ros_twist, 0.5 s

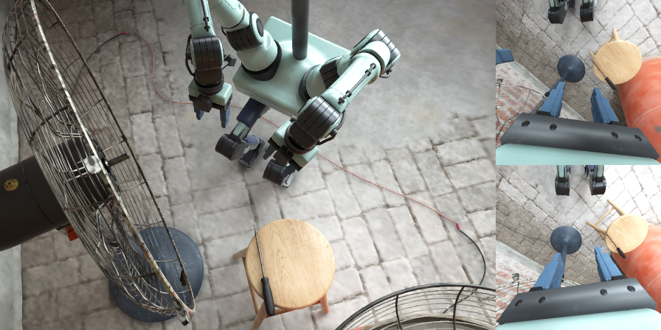R 327 -39 855, 10 5 -99, -17 99 3, 60. L 373 180 899, 10 -24 -96, 21 95 -22, 50. Camera 762 321 1775, -36 -21 -91, -51 86 1

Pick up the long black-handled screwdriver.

right_twist: {linear: {x: 0.096, y: 0.142, z: -0.149}, angular: {x: 0.08, y: -0.19, z: 0.29}}
right_gripper: {position: 0.060}
left_twist: {linear: {x: -0.043, y: -0.010, z: 0.032}, angular: {x: -0.37, y: -0.50, z: -0.29}}
left_gripper: {position: 0.050}
